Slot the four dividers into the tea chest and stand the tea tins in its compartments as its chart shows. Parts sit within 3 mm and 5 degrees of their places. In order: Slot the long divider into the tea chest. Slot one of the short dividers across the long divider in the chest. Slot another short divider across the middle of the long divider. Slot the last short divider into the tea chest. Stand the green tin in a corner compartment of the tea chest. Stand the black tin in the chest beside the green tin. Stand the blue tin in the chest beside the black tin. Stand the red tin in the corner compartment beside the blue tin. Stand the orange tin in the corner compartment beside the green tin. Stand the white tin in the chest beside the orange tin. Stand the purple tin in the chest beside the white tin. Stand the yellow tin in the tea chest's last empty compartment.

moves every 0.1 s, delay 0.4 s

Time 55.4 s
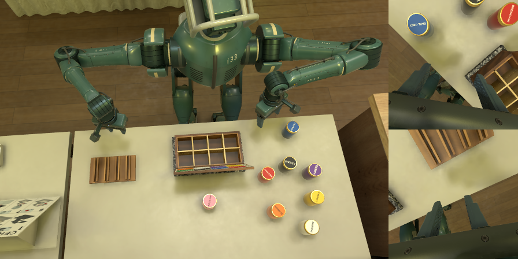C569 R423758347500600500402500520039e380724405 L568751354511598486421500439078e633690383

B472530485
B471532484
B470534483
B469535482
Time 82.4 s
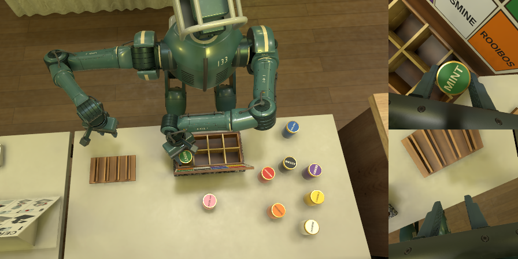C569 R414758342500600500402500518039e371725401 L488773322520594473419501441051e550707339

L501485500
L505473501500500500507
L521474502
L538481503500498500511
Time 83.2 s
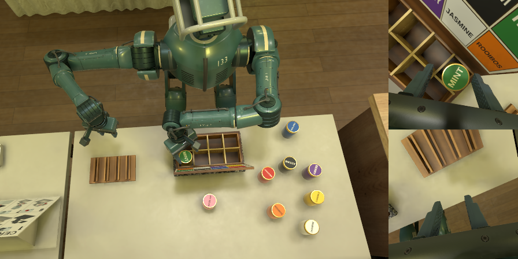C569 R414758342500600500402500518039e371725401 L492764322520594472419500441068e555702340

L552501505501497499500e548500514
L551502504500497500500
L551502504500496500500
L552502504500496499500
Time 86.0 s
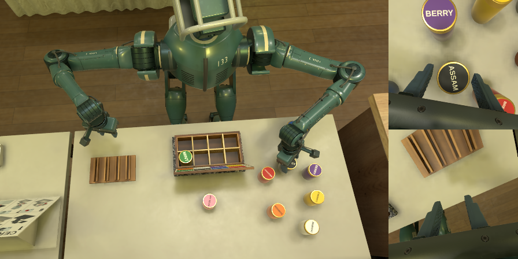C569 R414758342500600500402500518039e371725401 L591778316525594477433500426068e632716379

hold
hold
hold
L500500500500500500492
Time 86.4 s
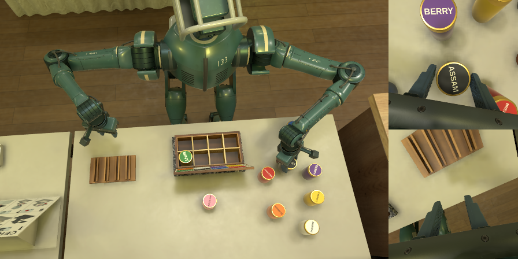C569 R414758342500600500402500518039e371725401 L591779316525594477433500426055e632717379

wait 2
L497486502
L492472504
L481466510
L470468515
L462472517e486480483
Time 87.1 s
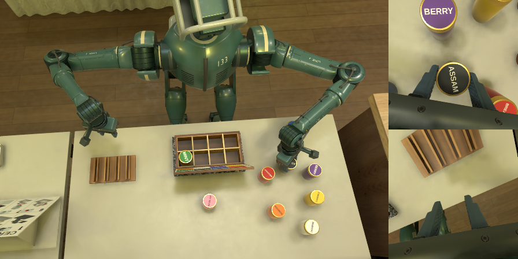C569 R414758342500600500402500518039e371725401 L591778316525594478433500426051e632717379

L457478516e482479478
L454482512e475480472
L452485507e471481469
L451486502e466483468
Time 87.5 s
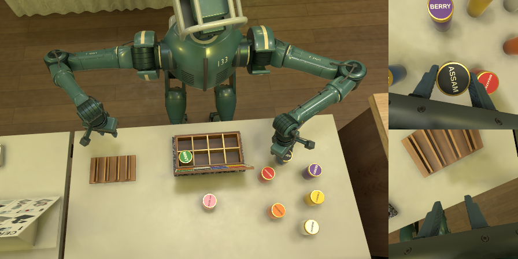C569 R414758342500600500402500518039e371725401 L581764321525594477433500426051e630712377

L450487500500500501500e462483470
L450488498e459484472
L450489497e457486475
L450491496e455488478
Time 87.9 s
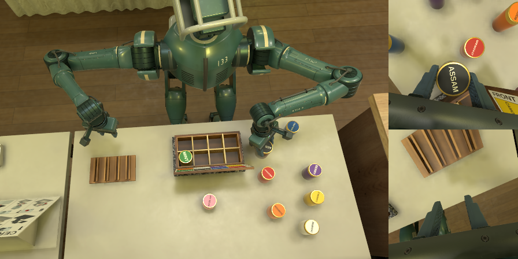C569 R414758342500600500402500518039e371724401 L560756326525594477433500426051e619703365

L450491495
L450491495500500501500
L450494495
L451498495
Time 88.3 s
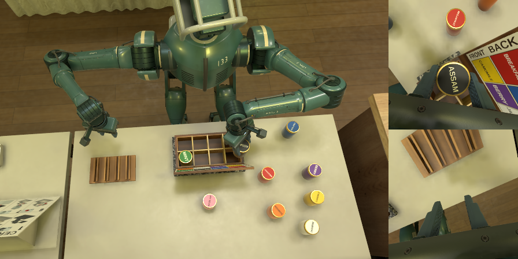C569 R414758342500600500402500518039e371724401 L538751326525594478433500426051e601696352

L454502495
L468510497
L485516498
L496513498e496503498
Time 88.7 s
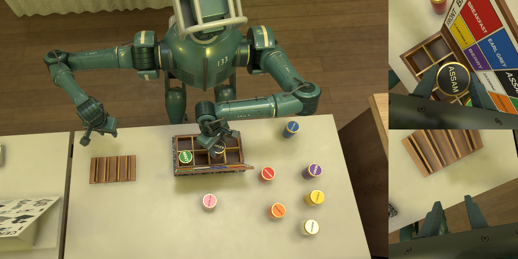C569 R414758342500600500402500518039e371725401 L515748324525594478433500426051e579693345

L499507499
hold
hold
L501500500
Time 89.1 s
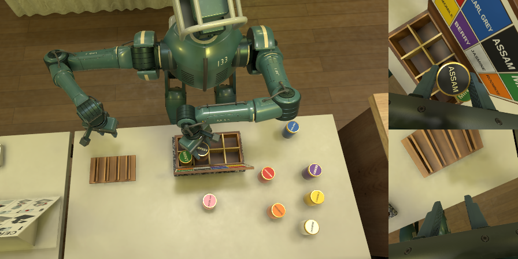C569 R414758342500600500402500518039e371725401 L504753323524594478433500426051e565695342

hold
hold
hold
L500508500
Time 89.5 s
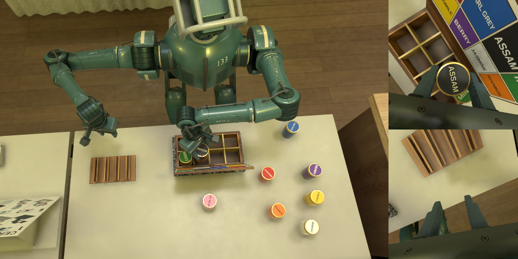C569 R414758342500600500402500518039e371724401 L503754323524594478433500426051e565695342

L500517500500500499500
L500521500
L500522500
L500524501
L500523500
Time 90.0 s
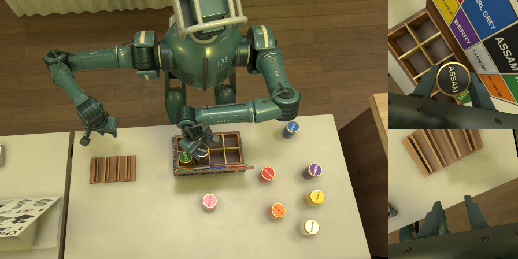C569 R414758342500600500402500518039e371724401 L504755323524594478433500426051e565696342

L500520500
L500516500
L500509500
hold
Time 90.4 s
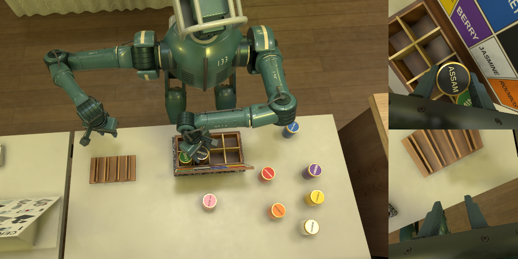C569 R414758342500600500402500518039e371724401 L504765323525594478433500426051e564701340

hold
hold
L500500500500500500510
hold
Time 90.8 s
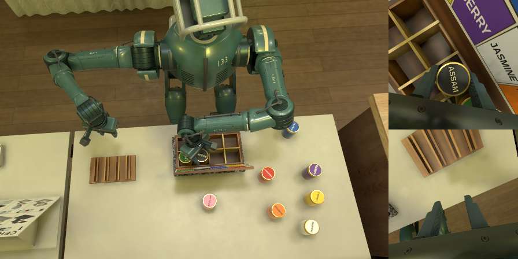C569 R414758342500600500402500518039e371724401 L504772323525594478433501426051e563705339

hold
hold
L501492500
L501477500e503485505
L510472502500504500506
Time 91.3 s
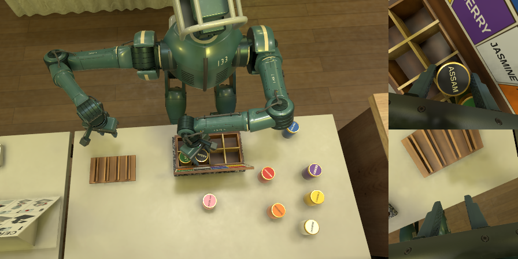C569 R414758342500600500402500518039e371724401 L504772323525594478433500426061e563705339

L527477505500510500500
L538486507500514500507
L540493507500516500500
L539497506500517499505
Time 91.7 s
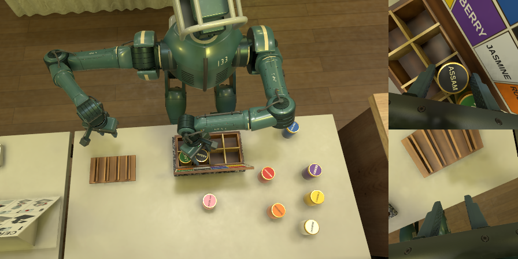C569 R414758342500600500402500518039e371724401 L504768323525594478433500426061e564702340

L539499507501517499500
L538500507501518500500e547503521
L538501507500518500500
L539501507500517500500
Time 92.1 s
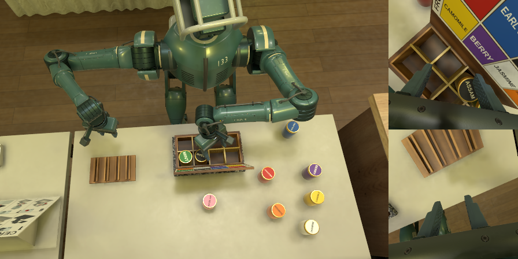C569 R414758342500600500402500518039e371725401 L518761325520594473420500440073e582698344

L539501507500517499500
L538501508500518499500
L538502509500518500500
L538502510500517500500
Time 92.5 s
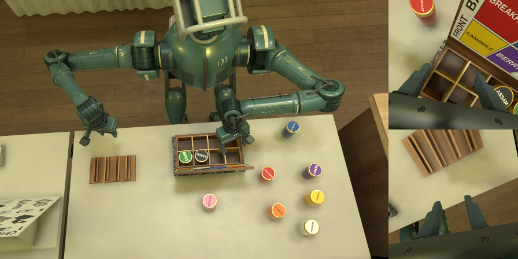C569 R414758342500600500402500518039e371724401 L536761328512594468406500465078e603700352

L538502511500517499500
L537501512501518499500
L537502514501518500500
L536502515500518500500
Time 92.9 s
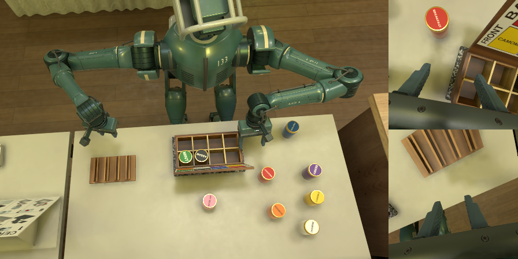C569 R414758342500600500402500518039e371724401 L553761331502594466400500491078e624707369

L536502517500518499500
L535502519500518499500
L533503522500518500500
L532505524500517500500e495523549
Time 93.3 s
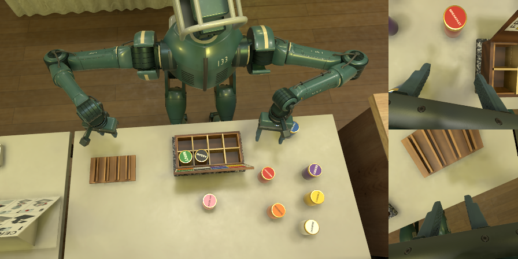C569 R414758342500600500402500518039e371724401 L569762336493594467402500518078e637717393

L532508524500517499500e492525544
L528512520500515499500e491519537
L520517515500510500500
L511516509
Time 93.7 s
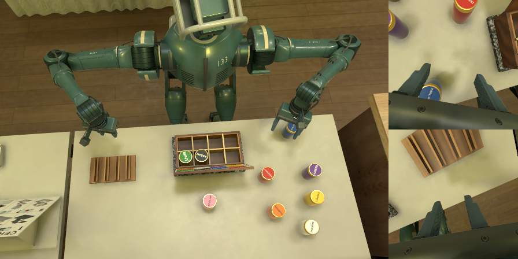C569 R414758342500600500402500518039e371724401 L585763344484594469410500544078e641727418

L505508503501501499500
hold
hold
hold
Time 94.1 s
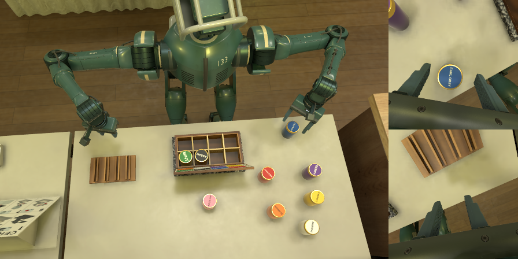C569 R414758342500600500402500518039e371724401 L597768353478594473422500562078e637735435

L499508500499500500497
L498517500499500500491
L498519500500500500500
L499517500
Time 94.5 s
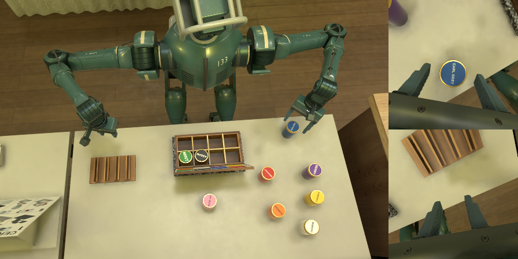C569 R414758342500600500402500518039e371725401 L598770354479594474422500563078e637735436

L500510500
hold
hold
L500500500500500500477
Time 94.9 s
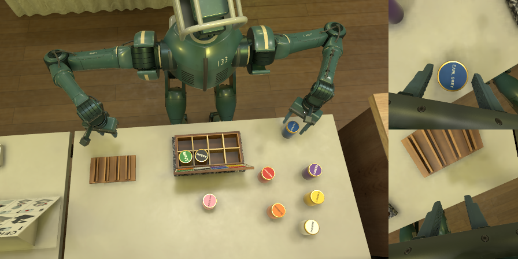C569 R414758342500600500402500518039e371725401 L597776354479594473422500563069e636735438

hold
hold
hold
hold
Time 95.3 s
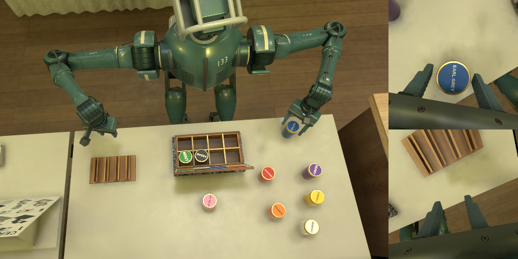C569 R414758342500600500402500518039e371725401 L597778354479594473422500563068e636735438

hold
L500500500500500500492
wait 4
L495486498
L487473495e506499485
L474471489e510492469
L462474484
